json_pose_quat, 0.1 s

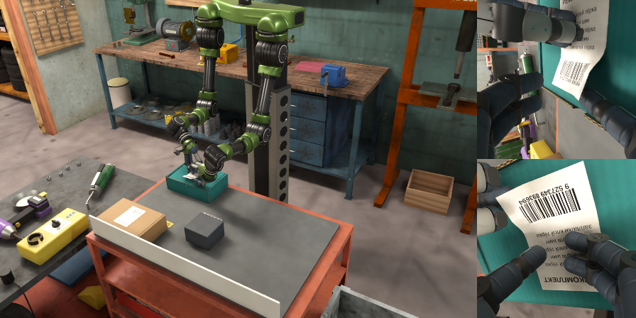R 498 121 927, 7 38 -92, 7 -92 -38, 15, tips 0 -18 146, 12 16 147, -12 13 145. L 547 165 947, 4 -89 -45, -3 45 -89, 31, tips 0 28 145, 12 -20 147, -12 -20 147. Base. Camera 1425 1489 1968, -56 -64 -52, -73 68 -4
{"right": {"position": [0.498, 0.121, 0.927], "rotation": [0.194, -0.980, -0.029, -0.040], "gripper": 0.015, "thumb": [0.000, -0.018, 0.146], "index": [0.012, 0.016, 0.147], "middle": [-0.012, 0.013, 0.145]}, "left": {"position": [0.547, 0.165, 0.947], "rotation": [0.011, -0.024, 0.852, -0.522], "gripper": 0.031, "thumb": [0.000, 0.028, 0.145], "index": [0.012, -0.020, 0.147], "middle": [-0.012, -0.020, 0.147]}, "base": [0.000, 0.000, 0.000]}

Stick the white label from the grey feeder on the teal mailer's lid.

{"right": {"position": [0.496, 0.120, 0.919], "rotation": [0.192, -0.980, -0.029, -0.036], "gripper": 0.030, "thumb": [0.000, -0.017, 0.145], "index": [0.012, 0.026, 0.149], "middle": [-0.012, 0.033, 0.150]}, "left": {"position": [0.561, 0.175, 0.948], "rotation": [0.015, -0.027, 0.855, -0.518], "gripper": 0.014, "thumb": [0.000, 0.020, 0.144]}}
